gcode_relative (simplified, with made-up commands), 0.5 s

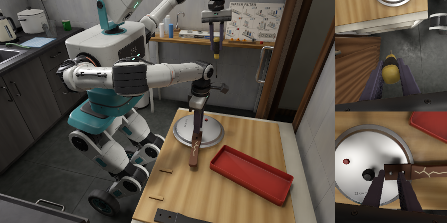R 454 -67 82, 0 0 -100, 0 -100 0, 28. L 433 288 293, 12 -8 -99, -99 -12 -11, 29. Base. Camera 619 -763 686, -32 74 -59, 93 38 -3

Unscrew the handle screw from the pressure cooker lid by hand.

T1 G91 G1 X0.1 Y0.2 Z-15.1 A0.0 B0.0 C0.0 S14.9
T2 G91 G1 X0.0 Y0.0 Z0.0 A0.0 B0.0 C0.0 S0.3
